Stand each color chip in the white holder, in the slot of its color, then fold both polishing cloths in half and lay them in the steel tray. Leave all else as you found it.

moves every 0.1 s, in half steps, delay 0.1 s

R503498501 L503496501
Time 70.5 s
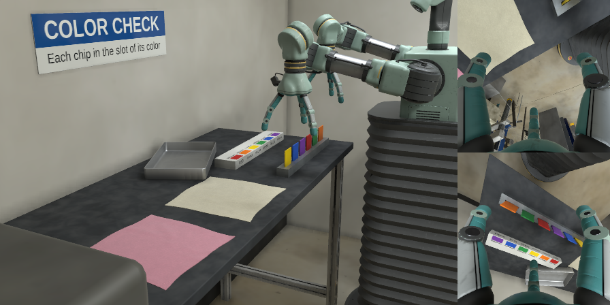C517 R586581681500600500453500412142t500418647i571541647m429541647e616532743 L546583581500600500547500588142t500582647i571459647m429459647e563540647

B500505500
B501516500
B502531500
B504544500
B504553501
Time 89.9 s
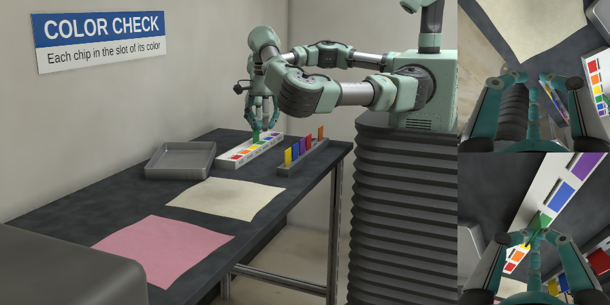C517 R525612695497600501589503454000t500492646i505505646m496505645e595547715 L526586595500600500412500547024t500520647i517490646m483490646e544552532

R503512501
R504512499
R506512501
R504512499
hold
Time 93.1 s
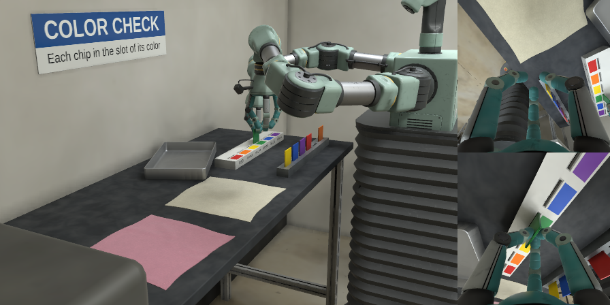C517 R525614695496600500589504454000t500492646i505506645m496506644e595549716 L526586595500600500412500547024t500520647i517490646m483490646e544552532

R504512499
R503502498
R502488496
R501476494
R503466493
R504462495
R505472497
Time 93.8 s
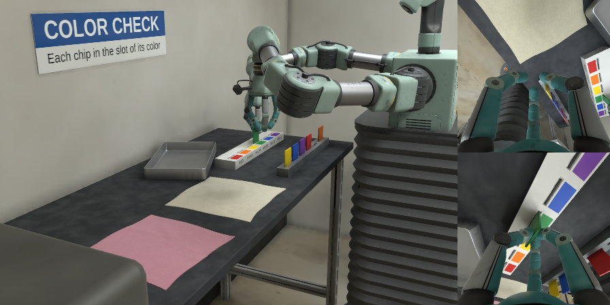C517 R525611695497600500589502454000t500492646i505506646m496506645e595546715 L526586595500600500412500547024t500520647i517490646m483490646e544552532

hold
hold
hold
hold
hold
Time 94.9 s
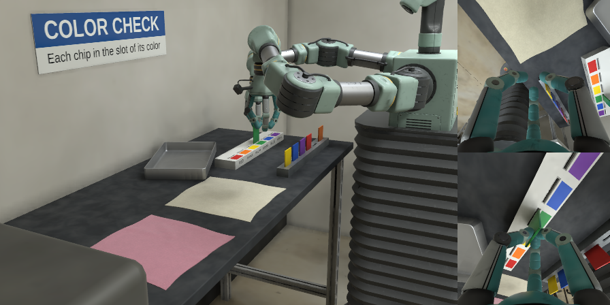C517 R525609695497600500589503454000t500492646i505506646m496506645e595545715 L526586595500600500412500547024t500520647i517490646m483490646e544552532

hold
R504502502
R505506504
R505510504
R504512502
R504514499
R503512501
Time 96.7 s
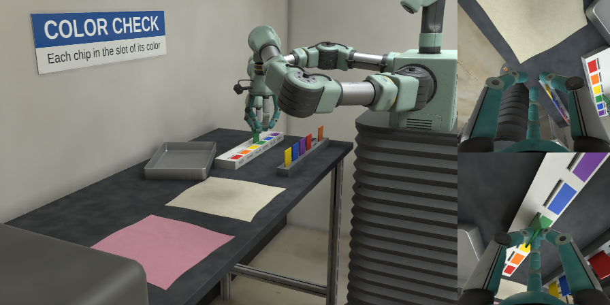C517 R525614695497600500589503454000t500492646i505506645m496506644e595548715 L526586595500600500412500547024t500520647i517490646m483490646e544552532

hold
R504512499
R504516499
R504518499
hold
R504518499
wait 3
R506518501
hold
R506522501
R506526501
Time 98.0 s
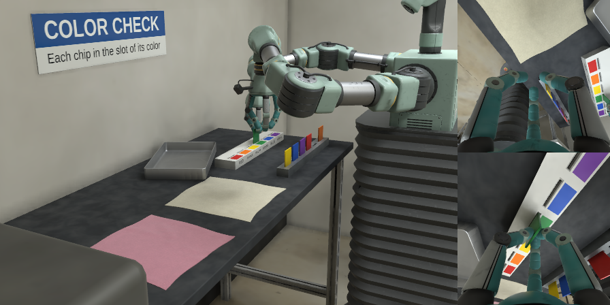C517 R525614695496600500589503454000t500492646i505506645m496506644e595549716 L526586595500600500412500547024t500520647i517490646m483490646e544552532

R506528501
hold
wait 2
R506522501
R506514501
R504504499
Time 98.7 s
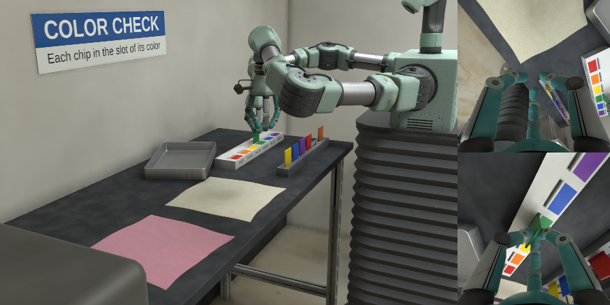C517 R525614695496600500589503454000t500492646i505506645m496506644e595549716 L526586595500600500412500547024t500520647i517490646m483490646e544552532

R504492499
R503480498
R503470498
R505466497
R505468497
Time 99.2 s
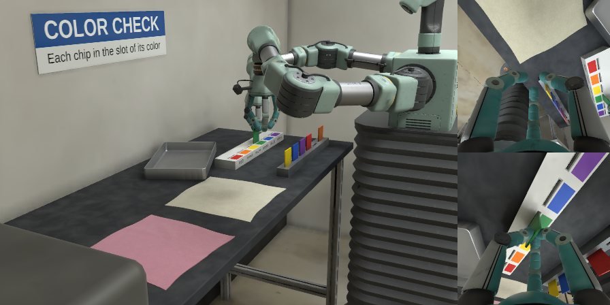C517 R525611695497600500589503454000t500492646i505506645m496506644e595546715 L526586595500600500412500547024t500520647i517490646m483490646e544552532

hold
hold
hold
hold
R504496502
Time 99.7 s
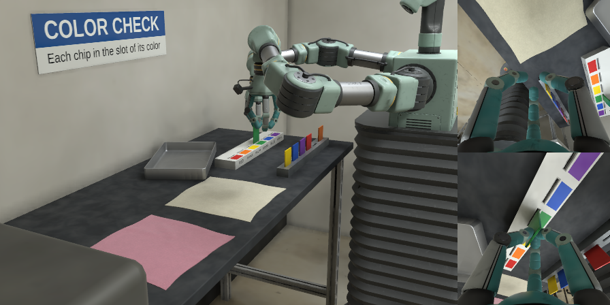C517 R525609695497600500589503454000t500492646i505506645m496506644e595545715 L526586595500600500412500547024t500520647i517490646m483490646e544552532

hold
R504498502
R504502502
R504506502
R504510502
R504512502
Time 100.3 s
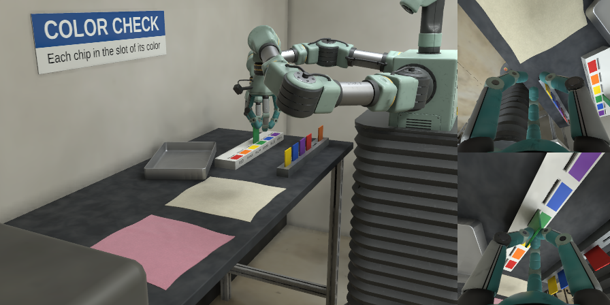C517 R525610695497600500589503454000t500492646i505506645m496506644e595545715 L526586595500600500412500547024t500520647i517490646m483490646e544552532

R506512501
R504512499
R504512499
R503512501
R503512501
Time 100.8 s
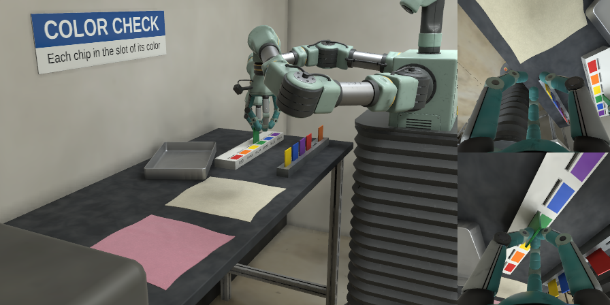C517 R525613695497600500589503454000t500492646i505506645m496506644e595547715 L526586595500600500412500547024t500520647i517490646m483490646e544552532

R503510501
R504510499
R504508499
R504508499
R504508499
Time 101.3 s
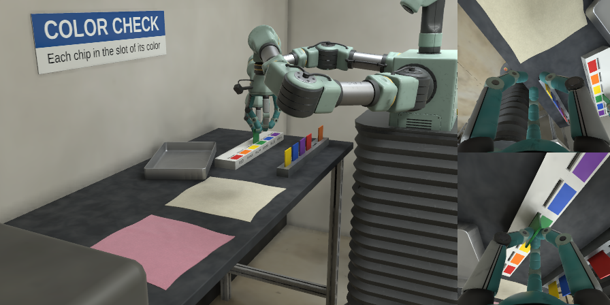C517 R525614695497600500589503454000t500492646i505506645m496506644e595548715 L526586595500600500412500547024t500520647i517490646m483490646e544552532

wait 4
R506506501
R506510501
R506514501
R504516502
R504518502
hold
hold
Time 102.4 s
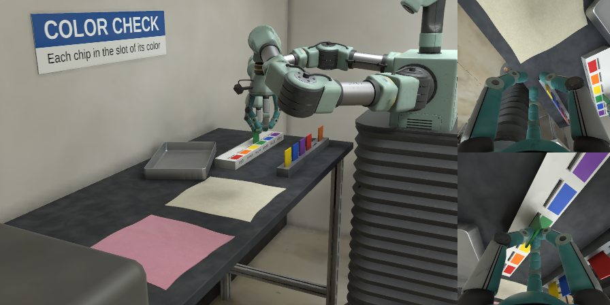C517 R525614695497600500589503454000t500492646i505506645m496506644e595549716 L526586595500600500412500547024t500520647i517490646m483490646e544552532

hold
hold
R504516499
R504520499
R504524499
R504526499
R506528501
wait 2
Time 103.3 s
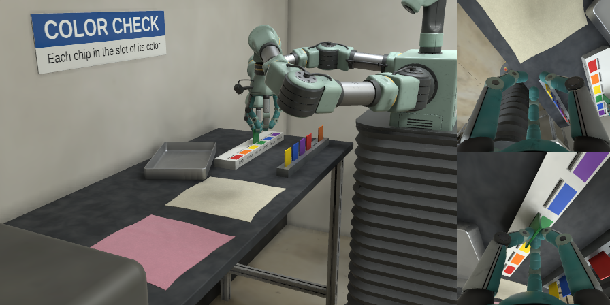C517 R525614695496600500589504454000t500492646i505506645m496506644e595549715 L526586595500600500412500547024t500520647i517490646m483490646e544552532

R504520499
R504514499
R504502499
R504492499
R504480499
R504470499
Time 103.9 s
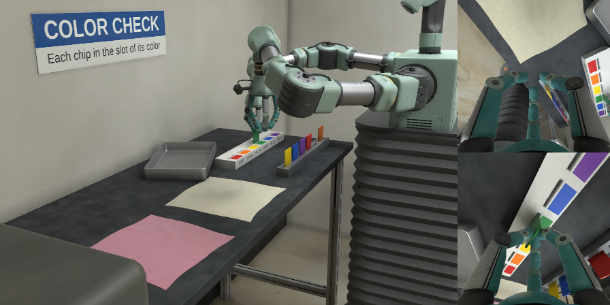C517 R525614696497600500589503454000t500492646i505506645m496506644e595548715 L526586595500600500412500547024t500520647i517490646m483490646e544552532

R506464498
R506468498
hold
R503490501
hold
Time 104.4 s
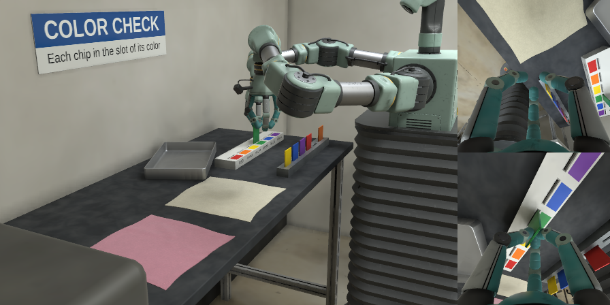C517 R526609695497600500589503454000t500492646i505506645m496506644e595545715 L526586595500600500412500547024t500520647i517490646m483490646e544552532

hold
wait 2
R506498501
R506502501
R506506501500502500500
R503510501
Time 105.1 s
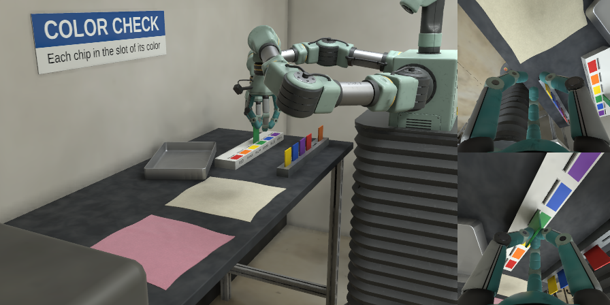C517 R525609695497600500589503454000t500492646i505506645m496506644e595545715 L526586595500600500412500547024t500520647i517490646m483490646e544552532

R503512501
R503512501
R504512499
R504512499
R506512501
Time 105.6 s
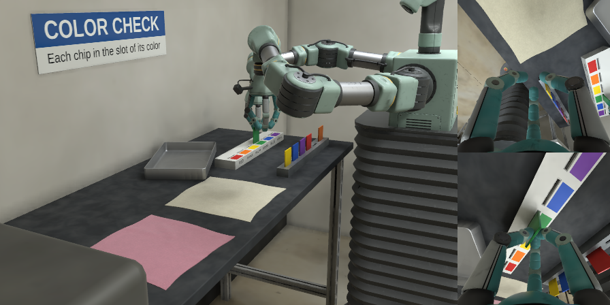C517 R525612695498600500589502454000t500492646i505506645m496506644e595547715 L526586595500600500412500547024t500520647i517490646m483490646e544552532

R504512502
R504512502
R504512499
R504510499
hold
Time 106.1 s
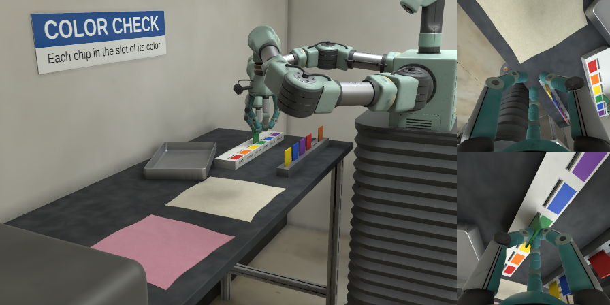C517 R525614695497600501588503453000t500492646i505506645m496506644e595548715 L526586595500600500412500547024t500520647i517490646m483490646e544552532

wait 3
R504506499
R504508499
R504512499
R504516499
R504518499
hold
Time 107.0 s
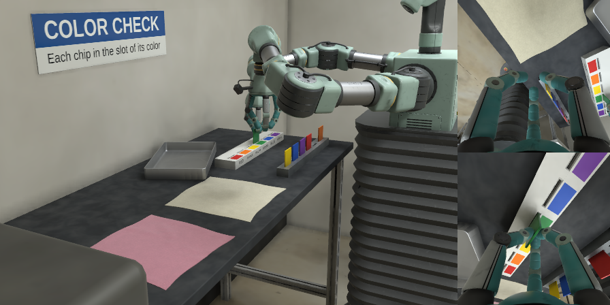C517 R525614695497600501588503453000t500492646i505506645m496506644e595548715 L526586595500600500412500547024t500520647i517490646m483490646e544552532

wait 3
R506516501
R507518503
R507522503
R506524501
R506528501
hold
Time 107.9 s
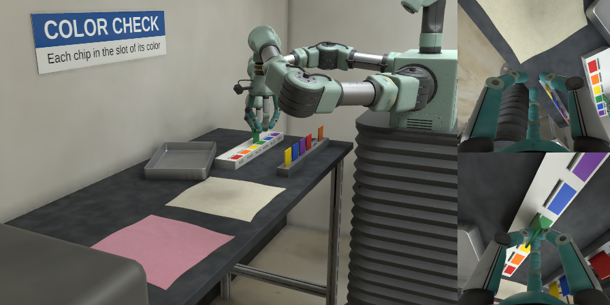C517 R525614695496600500588503453000t500492646i505506645m496506644e595549716 L526586595500600500412500547024t500520647i517490646m483490646e544552532

hold
R504528502
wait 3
R506522501
R506514501
R506502501
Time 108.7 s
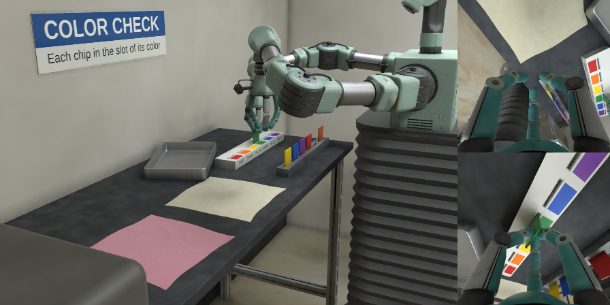C517 R525614695496600500588503453000t500493646i505506645m496506644e595549715 L526586595500600500412500547024t500520647i517490646m483490646e544552532

R504492499
R504480499
R504470499
R506464498
R506468498
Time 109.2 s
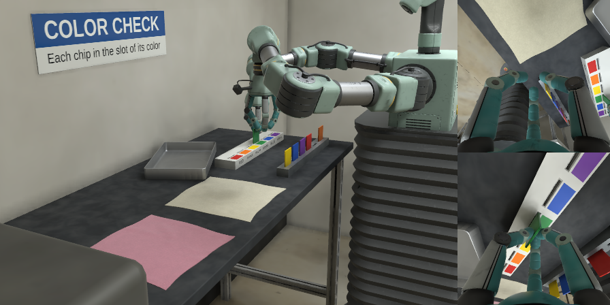C517 R525612696498600500588502453000t500492646i505506645m496506644e595546715 L526586595500600500412500547024t500520647i517490646m483490646e544552532

hold
R503490501
hold
hold
hold
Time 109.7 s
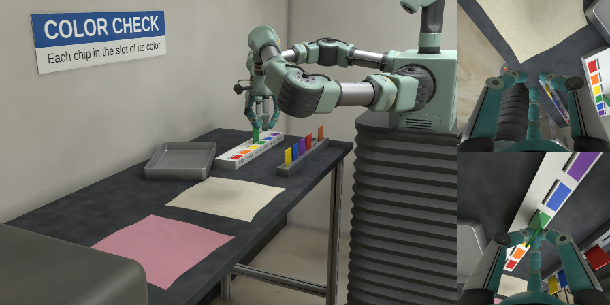C517 R525609695497600500589502454000t500492646i505506645m496506644e595545715 L526586595500600500412500547024t500520647i517490646m483490646e544552532

hold
R504498499
R504502499
R504506499
R504510499
R504510502
R504512502
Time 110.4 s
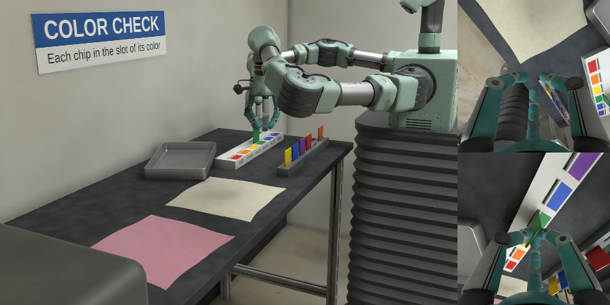C517 R525610695497600500588502453000t500492646i505506645m496506644e595545715 L526586595500600500412500547024t500520647i517490646m483490646e544552532

R504512502
R504512499
R504512499
R504510499
R503508501
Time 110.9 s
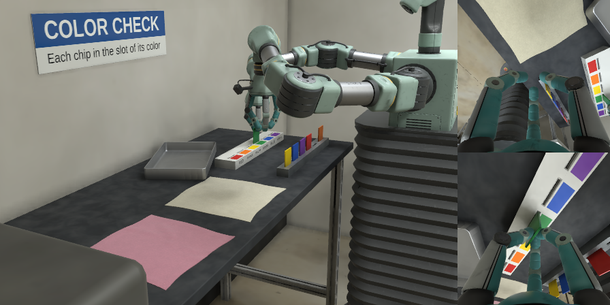C517 R525613695497600500589502454000t500492646i505506645m496506644e595547715 L526586595500600500412500547024t500520647i517490646m483490646e544552532

hold
hold
hold
Rt500525483i473482475m526482476
Rt500509495i489493493m510493493
Rt500499500i501500500m499500500
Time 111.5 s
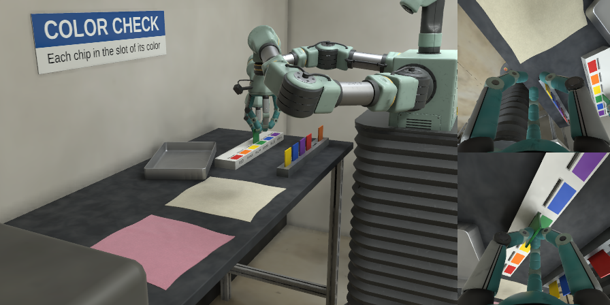C517 R525614695497600500588502453000t500492646i505506646m496506645e595548715 L526586595500600500412500547024t500520647i517490646m483490646e544552532

Rt500498500i501501500m498501500
R504500499t500498500i502501500m498501500
Rt500497499i503502499m497502499
Rt500495500i505501500m496501501
Rt500495500i505501500m495501501
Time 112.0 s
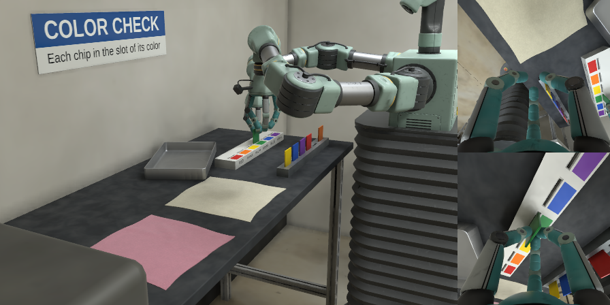C517 R525614695498600500589502454009t500487646i509508646m492508645e595548715 L526586595500600500412500547024t500520647i517490646m483490646e544552532

Rt500497501i504500501m495500502
Rt500499500
R504494502t500496500i505502501m494502501
R504486502 L507500507
R506474501t500497500i504502500 L516502516
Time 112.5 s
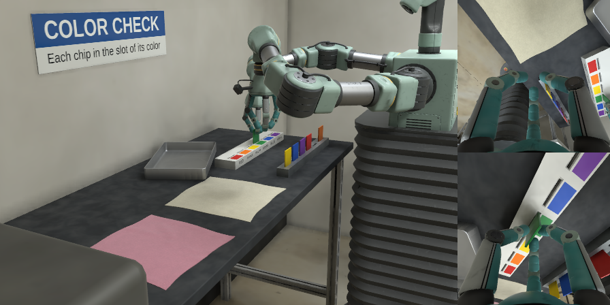C517 R525614695497600500589502454021t500481647i516509647m484509647e595548715 L526586595500600500412500547024t500520647i517490646m483490646e544552532

R506450501 L527508533e488498522
R512430504 L538512549
R536422522 L553520568
R567428542 L564524585
R595446564 L572528596
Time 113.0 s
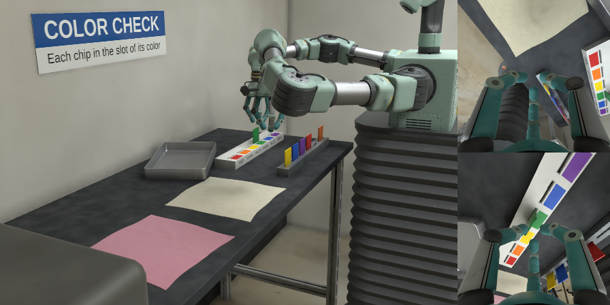C517 R529602698497600501589503454024t500480647i517510647m483510647e599539719 L533589605500600500412500547024t500520647i517490646m483490646e540553540

R612462574 L575532601
R620474576499500498500 L572542596
R620478576 L564554585
R621478573 L548564562
R619478574499500496500 L533566538
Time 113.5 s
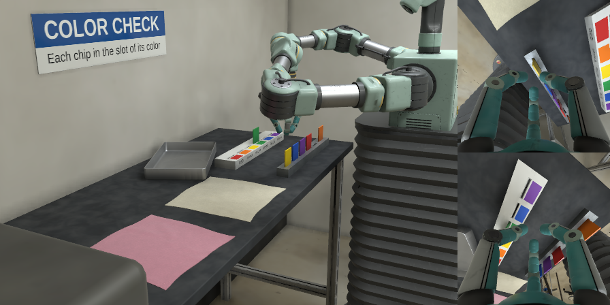C517 R552596713497600500589503454024t500480647i517510647m483510647e619534740 L547599624500600500412500547024t500520647i517490646m483490646e534561558

R620478576 L518556519
R620478576 L509540506
R620478576 L504522502
R619478574
R618478575501502497500
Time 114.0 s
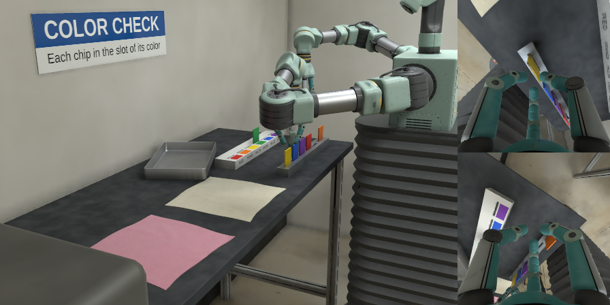C517 R577592729498600500589502454024t500480647i517510647m483510647e644532754 L549607626500600500412500547024t500520647i517490646m483490646e534567561

R618478575
R618478575
R615478572
R605480564499500498500
R590482555
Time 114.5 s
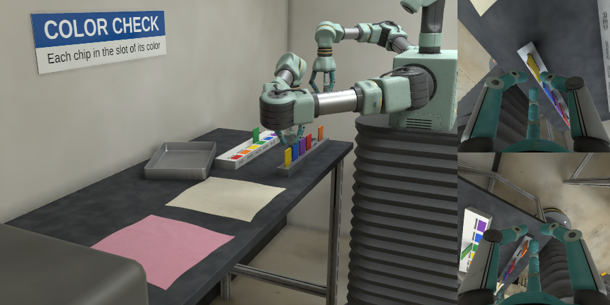C517 R600588745499600500588501453024t500480647i517510647m483510647e670533759 L549607627500600500412500547024t500520647i517490646m483490646e534567561

R567486539
R544490526501500497500
R525494512
hold
hold
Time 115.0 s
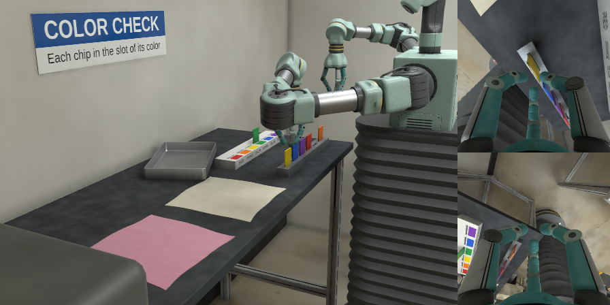C517 R609586751500600500588500453024t500480647i517510647m483510647e679535760 L549607627500600500412500547024t500520647i517490646m483490646e534567561

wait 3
R499496496 L502498496
R498496494 L499498496
hold
L499498496
hold
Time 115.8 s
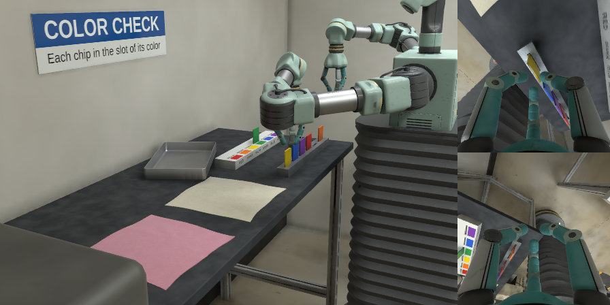C517 R609586750500600500588500453024t500480647i517510647m483510647e679535760 L549607626500600500412500547024t500520647i517490646m483490646e534567560

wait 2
L501506497
L499518496e502518496
L500534493e504530492
L500542493e506538491
L500542493500502500500
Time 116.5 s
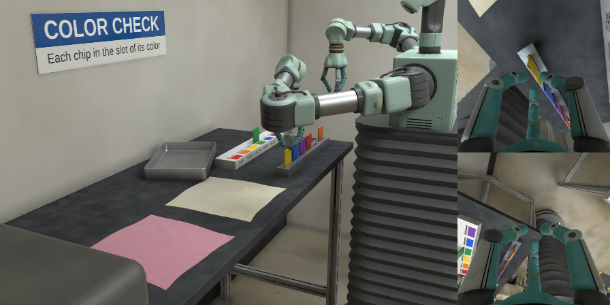C517 R609586750500600500588500453024t500480647i517510647m483510647e679535760 L548611626500600500412500547024t500520647i517490646m483490646e534571559

L499534496
L501520497
hold
hold
Lt500496500i497502500m503502500
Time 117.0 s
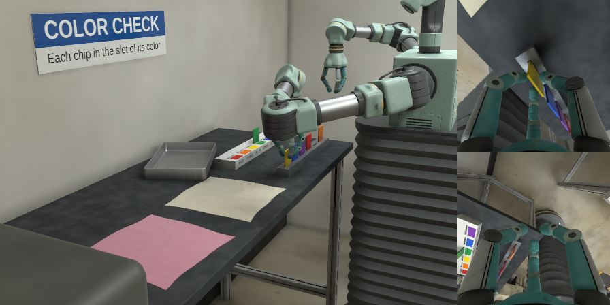C517 R609586750500600500588500453024t500480647i517510647m483510647e679535760 L548617625500600500412500548024t500520647i517490646m483490646e535574558

Lt500495500i496502500m504502500
Lt500495500i496502500m504502500
Lt500495500i496503500m504502500
Lt500495500i496503500m504502500
Lt500495500i496503500m504502500
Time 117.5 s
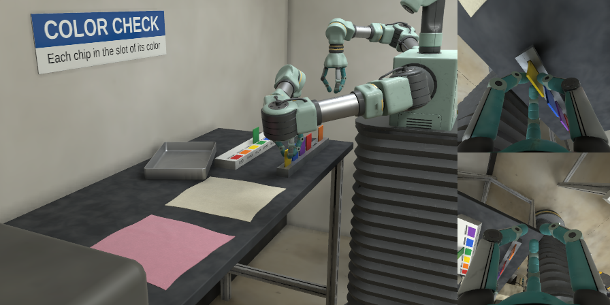C517 R609586750500600500588500453024t500480647i517510647m483510647e679535760 L548617625500600500412500548013t500513647i513493647m487493647e535574559

Lt500495500i495503500m504503500
Lt500500499i495503500m505503500
Li494504499m500501499
Lt500497499i497502499m502501499
Lt500483492i485509489m515509490
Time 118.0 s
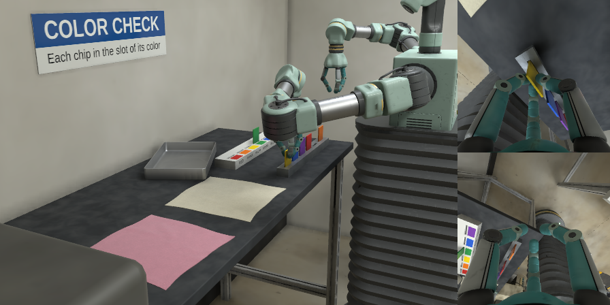C517 R609586750500600500588500453024t500480647i517510647m483510647e679535760 L548617625500600500412500548006t500513647i507495648m491495647e535574559

Lt500472483i473517475m529517476
Lt500467475i466522463m535522464
Lt500468476i467522465m533522465
Lm532521467
L502490496t500469477i468522466
L502478496m532522466
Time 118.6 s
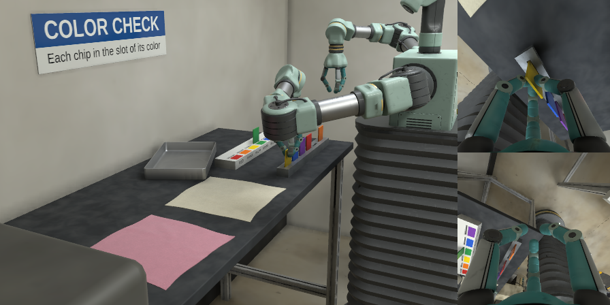C517 R609586750500600500588500453024t500480647i517510647m483510647e679535760 L548617625500600500412500548000t500509646i505495645m495495645e535574559

L502456499
L499436503
L489424527
L476424550i468523466m533521466
L462446580
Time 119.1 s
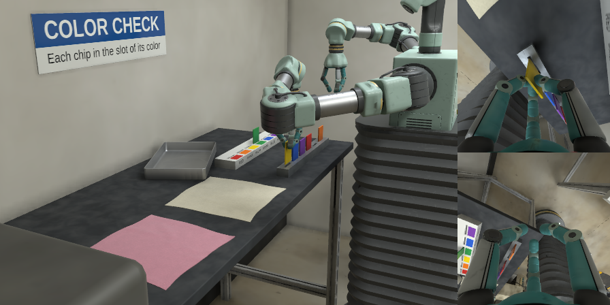C517 R609586750500600500588500453024t500480647i517510647m483510647e679535760 L547607627500600500412500548000t500509646i505495645m495495645e533566563

L452470602
L446490613
L444498617501498502500
L442500615
L444500614
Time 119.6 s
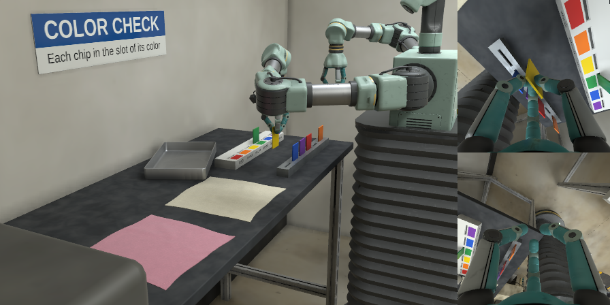C517 R609586750500600500588500453024t500480647i517510647m483510647e679535760 L537602649501600500412501548000t500509646i505495645m495495645e532560583

L444500614i469524466e518492613
L445500612
L447506600
L449512585
L454522564
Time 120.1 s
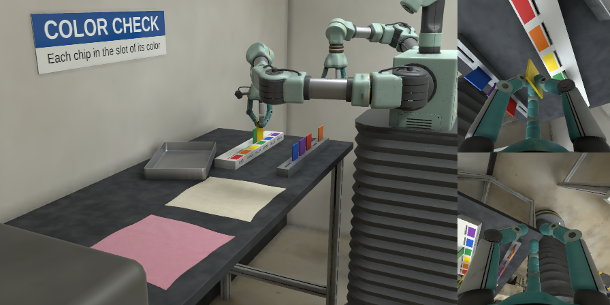C517 R609586750500600500588500453024t500480647i517510647m483510647e679535760 L525603672501600500412501547000t500509646i505495645m495495645e537557605

L458528545
L466528528
L475522517
L486512507
Lt499469477i470525467
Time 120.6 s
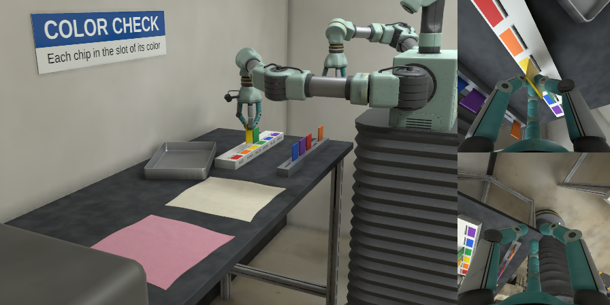C517 R609586750500600500588500453024t500480647i517510647m483510647e679535760 L517608681500600500412500547000t500509646i505495645m495495645e540559614

hold
hold
hold
L503500493
L504504492t499469477
L504506492t499469477
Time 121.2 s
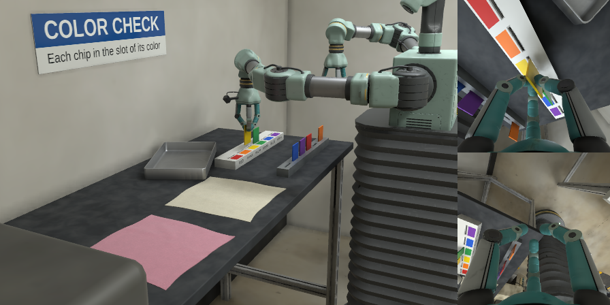C517 R609586750500600500588500453024t500480647i517510647m483510647e679535760 L517609681500600500412500547000t500509646i505496646m495495645e540559614

L506510494t499469477
L504510495t499469477
L502512496t499468477i470526467
L501510497t499468477
L501510497t499468476
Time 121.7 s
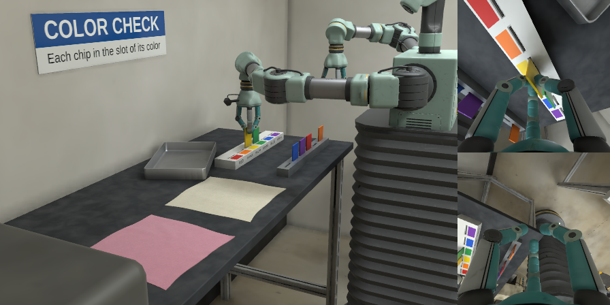C517 R609586750500600500588500453024t500480647i517510647m483510647e679535760 L517611680500600500412500547000t500509646i505496646m495495645e540561613

L502510496t499468476
L502512496t498468476i471526467
L502512496t498468476
L501512497t498468476
L501512497t498468476
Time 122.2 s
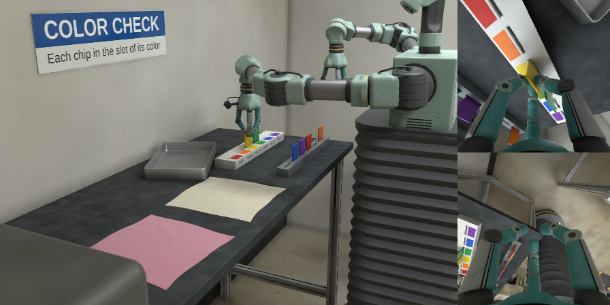C517 R609586750500600500588500453024t500480647i517510647m483510647e679535760 L517614680500600500412500547000t500509646i505496646m495495645e540563613

L501510497t498468476
L502506496t498468476
L502502496t498468476
Lt498468476
Lt498468476
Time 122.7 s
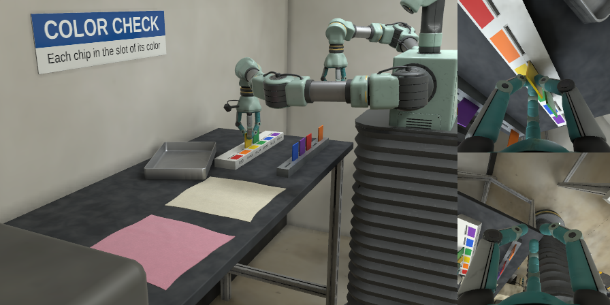C517 R609586750500600500588500453024t500480647i517510647m483510647e679535760 L517616680500600500412500547000t500509646i505496646m495495645e540564613

Lt498468476
Lt498468476
Lt499482490i483513487m519512486
Lt500499500i499500500m501500500
Lt500502500i501499500m499499500
Lt500502499i502499499m498499499
Lt500503499i503499499m497499499
